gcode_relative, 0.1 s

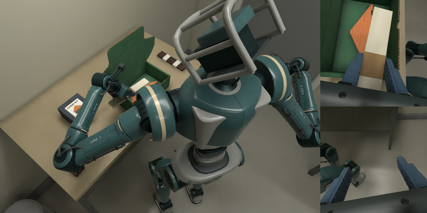R 198 -378 140, 44 44 -79, 71 -70 1, 80. L 340 218 134, 24 -55 -80, -92 -40 1, 37. Base. Camera -313 366 973, 51 -24 -82, -36 -93 5

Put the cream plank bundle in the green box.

T2 G91 G1 X12.9 Y-14.8 Z-0.1 A0.1 B-0.1 C1.3 S18.5
